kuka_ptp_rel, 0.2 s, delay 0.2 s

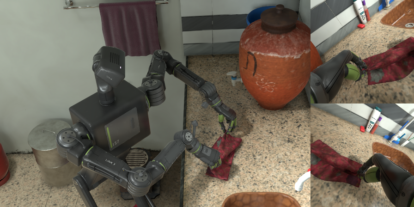R joints 71 -18 -95 86 -145 72 -93, 330 291 924, -8 20 -98, 88 48 3, 0, tips 15 39 125, 23 46 124, 7 52 126, -10 43 56, -22 42 51. L joints 99 137 -116 130 63 -39 33, 230 490 925, 12 -18 -98, -88 -47 -3, 0, tips 15 -38 124, 24 -51 126, 7 -53 125, -10 -41 65, -21 -39 59. Torso joints 457. Camera 1301 -689 2413, -63 46 -63, 65 76 -10

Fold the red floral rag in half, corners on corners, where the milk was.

R: PTP_REL {A1 -2.11, A2 0.25, A3 0.48, A4 1.19, A5 -2.30, A6 1.76, A7 -0.35}
L: PTP_REL {A1 -1.89, A2 0.23, A3 -0.40, A4 0.98, A5 -2.45, A6 0.97, A7 2.48}
